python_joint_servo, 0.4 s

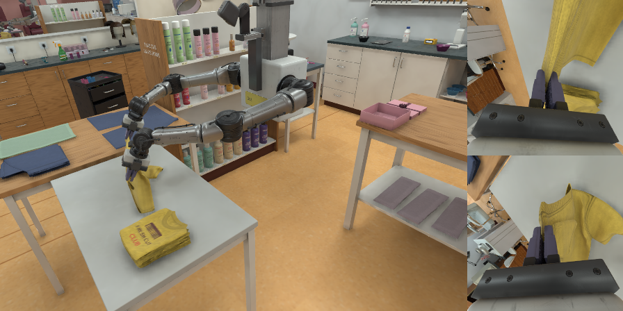R joints 78 46 -82 86 56 -73 -30, 670 -329 185, 48 -15 -86, -83 25 -50, 4. L joints 82 1 -80 34 68 -60 -72, 785 37 185, 48 -15 -87, -83 26 -50, 6. Torso joints 319. Base. Camera 989 1085 831, -48 -71 -51, -81 58 -5
right.servo_j([1.364, 0.811, -1.424, 1.504, 0.974, -1.281, -0.518])
right.gripper.move(0.004)
left.servo_j([1.428, 0.023, -1.395, 0.602, 1.195, -1.048, -1.262])
left.gripper.move(0.006)
torso.move(0.319)
base.move(0.000, 0.000, 0.000)

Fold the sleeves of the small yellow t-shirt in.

right.servo_j([1.350, 0.829, -1.424, 1.553, 0.952, -1.283, -0.473])
right.gripper.move(0.001)
left.servo_j([1.413, 0.082, -1.409, 0.728, 1.164, -1.052, -1.184])
left.gripper.move(0.007)
